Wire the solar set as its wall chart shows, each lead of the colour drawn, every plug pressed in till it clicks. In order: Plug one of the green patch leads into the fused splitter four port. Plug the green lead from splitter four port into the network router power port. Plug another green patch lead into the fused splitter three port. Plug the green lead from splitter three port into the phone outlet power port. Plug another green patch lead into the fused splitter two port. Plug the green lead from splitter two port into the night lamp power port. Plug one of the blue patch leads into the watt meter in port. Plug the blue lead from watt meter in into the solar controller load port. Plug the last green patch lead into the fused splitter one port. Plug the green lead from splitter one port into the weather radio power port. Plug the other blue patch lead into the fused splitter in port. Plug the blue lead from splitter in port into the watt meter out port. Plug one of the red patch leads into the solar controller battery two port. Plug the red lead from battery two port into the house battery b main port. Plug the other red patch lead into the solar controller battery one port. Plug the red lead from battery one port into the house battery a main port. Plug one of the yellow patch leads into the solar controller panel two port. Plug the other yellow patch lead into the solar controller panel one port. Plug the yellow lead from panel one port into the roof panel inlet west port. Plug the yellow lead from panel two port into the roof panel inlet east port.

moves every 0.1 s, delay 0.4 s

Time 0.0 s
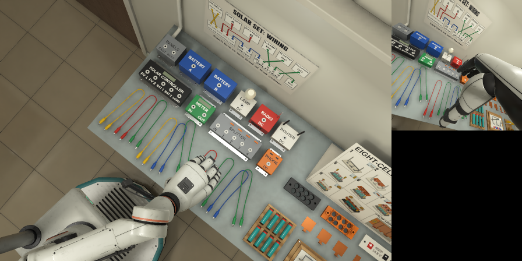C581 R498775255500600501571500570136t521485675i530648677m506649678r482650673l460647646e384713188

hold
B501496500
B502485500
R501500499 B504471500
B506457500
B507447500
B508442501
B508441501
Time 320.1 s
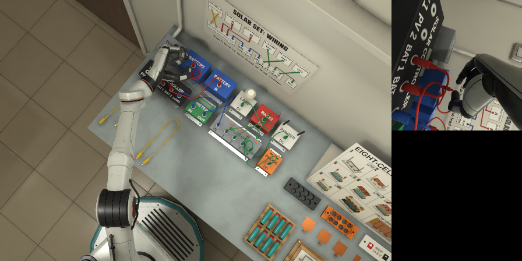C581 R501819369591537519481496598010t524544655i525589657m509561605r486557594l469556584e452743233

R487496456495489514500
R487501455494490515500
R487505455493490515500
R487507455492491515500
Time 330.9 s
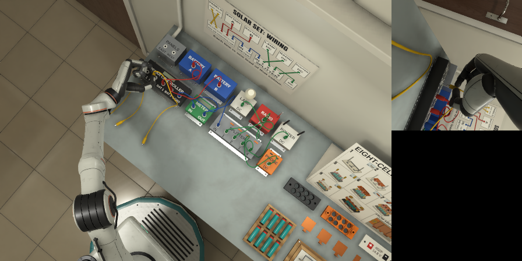C581 R467830360592535520478500598000t525552654i526577657m510564589r486561580l469559572e437744232

R500503499t501507497i501494497
R500503499t501505498i501495497
R499503499
R499503498
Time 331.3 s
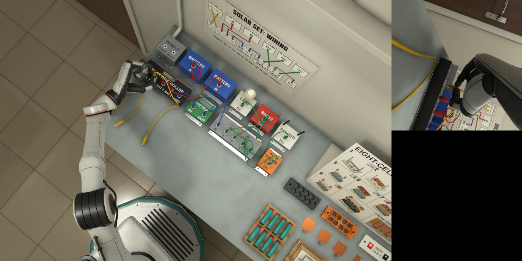C581 R467832360592533521478497598000t525552654i526577657m510564589r486561580l469559572e436746233

hold
Rt501506497i501494497
R500501499t501507497i501493496
Rt501508497i502492496
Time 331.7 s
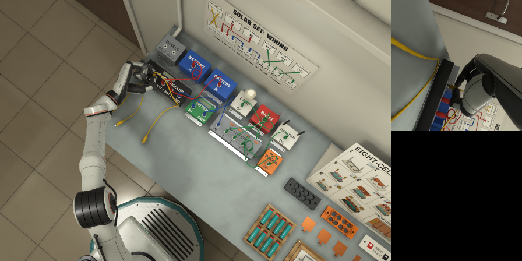C581 R467834360592533522478496598000t525552654i526577657m510564589r486561580l469559572e436747234

Rt501511495i502489494m500500501
R501502498501500501500t503518491i504483490r500500501l501500501
R501504497502500501500t503521488i504480487
R501507497t504522488r500501500
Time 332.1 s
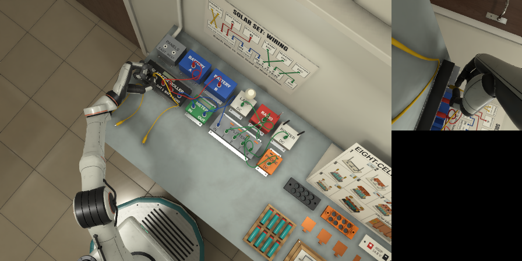C581 R466834360592533522478496598000t525553654i526577657m510564589r486561580l469559572e436747234

R500511498i505479487l500500499
R500512497i504479487r499501499
R500513497m500500499
R501512497499500501500
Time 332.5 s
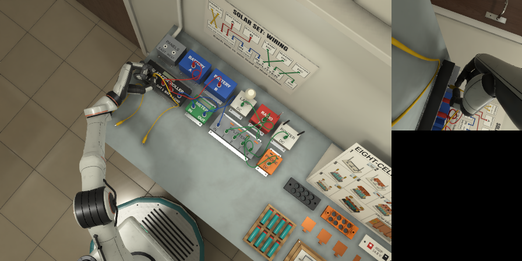C581 R467835360592534522478495597000t524553654i526577656m510564589r486560581l469559573e436747234

hold
R501504498
R501500499
R501499499
